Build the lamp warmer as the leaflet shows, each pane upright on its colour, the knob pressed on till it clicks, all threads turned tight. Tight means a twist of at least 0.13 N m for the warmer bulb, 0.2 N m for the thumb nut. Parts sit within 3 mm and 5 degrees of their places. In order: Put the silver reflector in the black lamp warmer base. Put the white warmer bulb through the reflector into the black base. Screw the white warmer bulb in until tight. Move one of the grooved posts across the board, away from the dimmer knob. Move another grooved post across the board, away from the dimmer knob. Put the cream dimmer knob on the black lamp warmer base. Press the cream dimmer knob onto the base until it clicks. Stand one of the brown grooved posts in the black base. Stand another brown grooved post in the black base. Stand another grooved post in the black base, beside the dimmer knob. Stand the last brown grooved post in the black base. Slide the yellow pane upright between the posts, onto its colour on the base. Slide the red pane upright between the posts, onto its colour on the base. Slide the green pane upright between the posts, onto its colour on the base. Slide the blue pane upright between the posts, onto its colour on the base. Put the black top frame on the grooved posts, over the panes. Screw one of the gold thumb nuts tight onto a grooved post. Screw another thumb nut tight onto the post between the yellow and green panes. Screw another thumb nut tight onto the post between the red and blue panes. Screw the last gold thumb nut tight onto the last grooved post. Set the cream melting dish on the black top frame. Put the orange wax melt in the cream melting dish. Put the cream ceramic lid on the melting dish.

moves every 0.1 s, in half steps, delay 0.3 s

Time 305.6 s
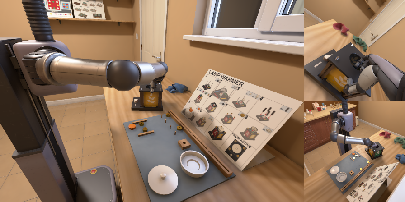C527 R501586443485598510501490599025t513513590i513564592m505537553r492529553e478533350

R497498488t501502500i500501500m500499504r500502501
R498498496m500500505r500503502
R498498504m500500505
R499500508m500500504
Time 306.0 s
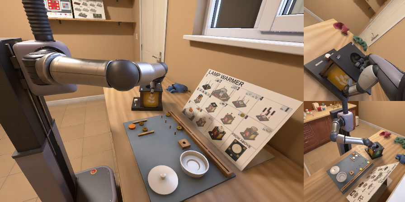C527 R501586441485598510501490600026t513513590i513564592m505537554r492530553e477533348

hold
hold
Rm500500502r500501500
Rm500500502
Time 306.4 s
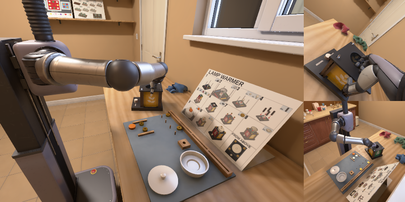C527 R501586441485598510501490600024t514514590i513565592m505537559r492532555e477533349

Rm500500502
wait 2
R498496502t499497500i499503499
hold
R498494502i500502500
R498492502
R498480500
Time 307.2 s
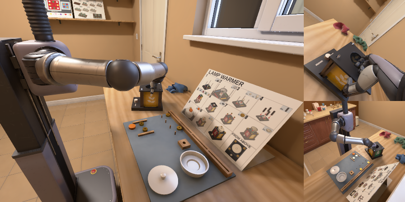C527 R501586442485598510501490600027t513512590i513567591m505537562r492533555e477533349

R498468496500504500500
R496464476500516498500
R496472450498530496500
R494492418494548494500e460468415
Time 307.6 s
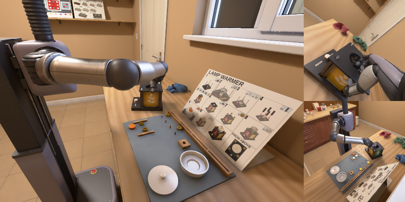C527 R501584441485598510501490600028t513511590i513568591m505537562r492533555e477532349

R490512396491560493500e447474402
R486528387491566493500e436488394
R484536385491568493500
R480542385492566495500
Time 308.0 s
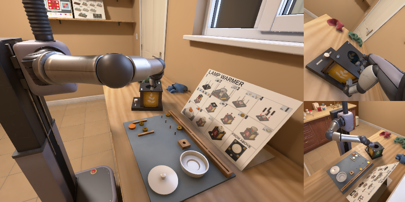C527 R501582431490599510523493597028t513511590i513568591m505537562r492533555e472527337

R477544383490566495500
R475548383490566497500
R473552384490566497500
R474552394490560497500
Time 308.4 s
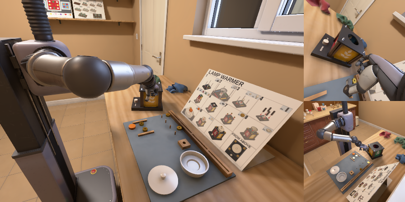C527 R498588412497600507556496583028t513511590i513568591m505537562r492533555e460528321

R475548408490552499500
R479542429492538499500
R484534449494528500500
R490524471
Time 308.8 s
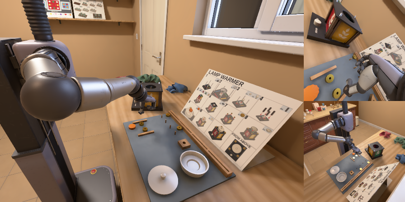C527 R494597393500600503580498559028t513511590i513568591m505537562r492533555e448534311

R495512486498508500500
hold
R500500502
hold
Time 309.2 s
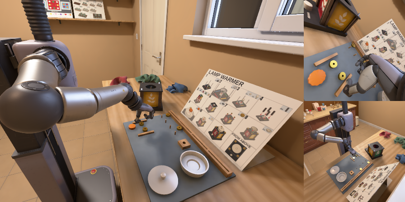C527 R492601387500600501587500549028t513511590i513568591m505537562r492533555e443536308

hold
Rt500499501i499501501
Rt501496507i499505508
Rt502490512i499513512
Rt499483511i500516510
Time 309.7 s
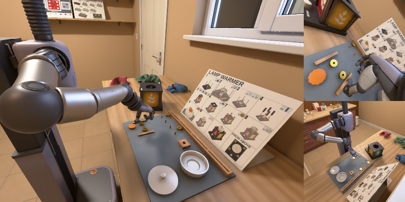C527 R492601387500600500587500549029t513511591i513568592m505537562r492533555e444536308

Rt500483506i501512505
Rt500490502i501506501
Rt500496500i501503500
Rt499498499
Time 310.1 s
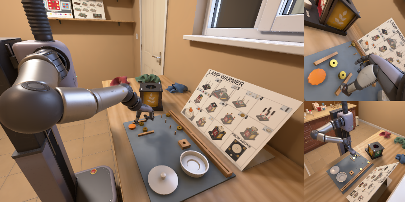C527 R492601387500600500587500549055t513494604i512586604m505537562r492533555e444536308

hold
Rt499509501i499492501
R500502502500498500500t500517501i500488501
R500504502500496500500i500489500
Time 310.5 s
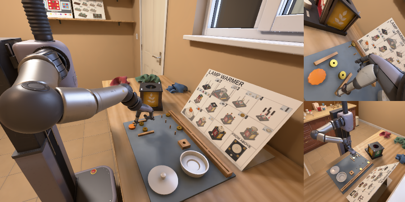C527 R492601387500600500587500549060t513490603i513587604m505537562r492533555e444536308

R500506502t500512500i500494499
R498506502t500513500i500492499
R498504502t500506500i500489500
R498504502t500504500i500490500
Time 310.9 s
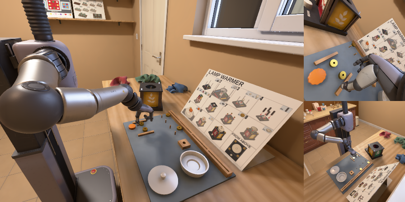C527 R493602387500600500587500550036t513507604i513574606m505537562r492533555e444536308

R500504502t500502500i500495500
R500506502t500503500i500498500
R500506502t500501500i500497500
R500506502t501507499i501490498m500500499r500501499
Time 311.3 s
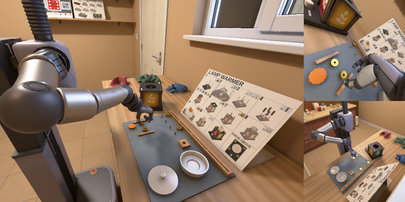C527 R492603387500600500586500550023t513514604i513563606m505537562r492533555e444536308

Rt500501500i499500500m500500501r500501500
R500504502i500503500m500500501r500500501
R500504502
R500506502
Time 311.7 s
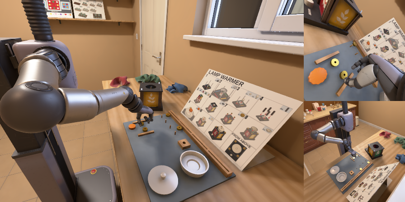C527 R493604387500600500586500550016t513519604i513557605m505537562r492534555e444536309

hold
R500514502
R500532502500498500500
R500544502
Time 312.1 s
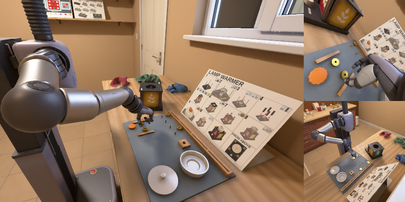C527 R493605387500600500586500550020t513517604i513562605m505537563r492534556e445536309

R500544502
R498532502
hold
R498506502
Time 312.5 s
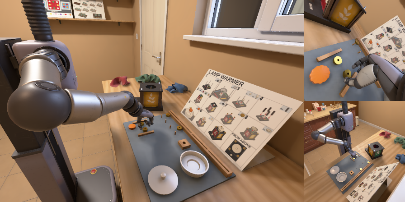C527 R493610387500600500586500551020t513517604i513562605m505537563r492534556e447536310

hold
hold
hold
hold
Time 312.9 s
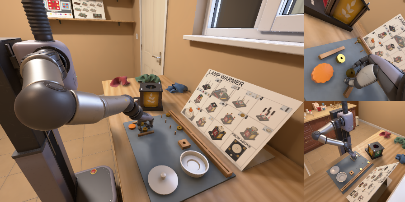C527 R493613387500600500586500551020t513517604i513562605m505537563r492534556e448537311

R500498502
R502500502
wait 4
R498498500t500505500i500496500
R496498500
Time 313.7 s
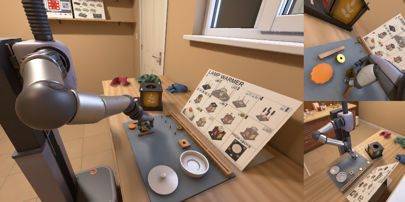C527 R493613387500600500586500551020t513517604i513562605m505537563r492534556e448537311

Rt500505500i500496500
R496496500t500504500i500496500
R498480502t500504500i500496500
R498458504t500504500i500498500
R503428516500494500500t500504499i500496499m500500499
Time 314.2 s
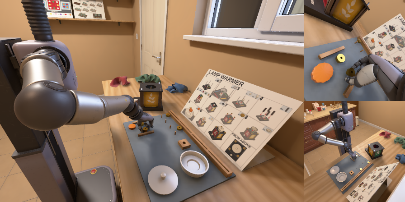C527 R493613387500600500586500551012t513522605i513558605m505537563r492534556e448537311

R506406530498488500500t500511497i501489497m500500497r500500498
R514392559498476500500t501518494i502482494
R523388589498466500500i503481493m500500497r500500497
R528398614500456500500t501519493i503480493m500500497e579452560
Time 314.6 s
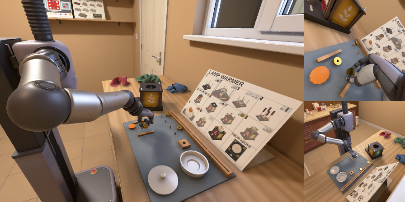C527 R493604388500600500585500553010t513524604i513556605m505537561r492534555e446536310

R534410630500450500500r500500498
R534426640500448500500m500500497r500500498
R537438646502446500500r500500498
R537448648502444500500
